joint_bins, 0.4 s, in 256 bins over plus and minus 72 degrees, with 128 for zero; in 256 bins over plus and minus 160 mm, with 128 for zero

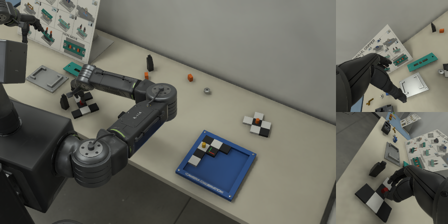R joints 80 17 -96 102 58 -52 37, 460 101 46, 0 0 -100, 53 85 0, 20, tips 13 23 105, 20 55 105, 5 56 105, -8 33 55, -18 33 50. L joints 104 69 -83 118 76 -81 50, 497 276 256, 0 0 -100, -100 0 0, 81, tips 13 10 103, 18 -89 104, 3 -90 105, -11 -90 102, -24 -88 86. Torso joints 656. Base. Camera -346 -572 1110, 61 24 -75, 37 -93 0

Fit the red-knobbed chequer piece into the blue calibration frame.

125 128 127 127 124 130 128 39 128 132 128 128 125 128 128 124 128 128 128 128 128 128 128 128 128 128 128 128 128 128 255 128 128 128 128 128 128 128 128 128 128 128 128 128 128 128 128 128 128 128
